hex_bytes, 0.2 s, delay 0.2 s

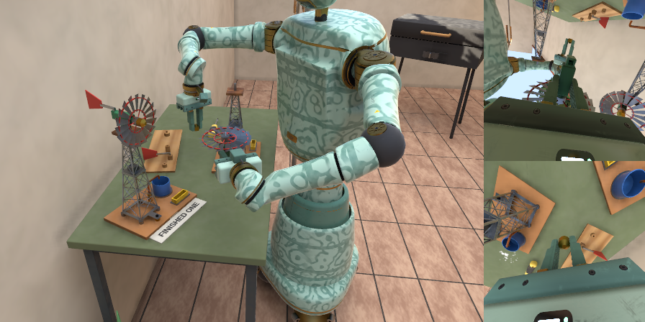R -157 556 1169, 0 100 0, -75 0 -66, 21. L -40 496 885, -34 2 94, -94 1 -34, 21. Base. Camera 729, 0 51 86, 100 0 0

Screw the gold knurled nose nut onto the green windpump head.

9848A16F07FC7FD4C2FFF88A82489A71D7FE7FAFFF800800800
